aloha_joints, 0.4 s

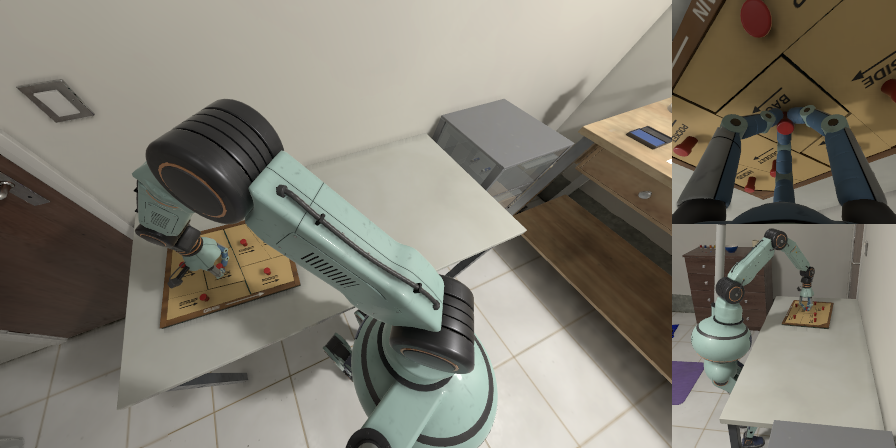R joints -26 39 91 -9 43 40, 467 234 27, 0 -4 -100, 99 -13 0, 9, tips 0 -10 145, 11 7 145, -13 8 146. Torso joints 245. Base. Camera 25 161 680, 40 -38 -83, -69 -72 0
[-0.458, 0.683, 1.595, -0.160, 0.749, 0.701, 0.06, 0.000, -0.010, 0.145, 0.011, 0.007, 0.145, -0.013, 0.008, 0.146, 0.245, 0.000, 0.000, 0.000]

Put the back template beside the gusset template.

[-0.458, 0.684, 1.594, -0.160, 0.750, 0.701, 0.11, 0.000, -0.015, 0.146, 0.015, 0.009, 0.146, -0.017, 0.010, 0.146, 0.245, 0.000, 0.000, 0.000]
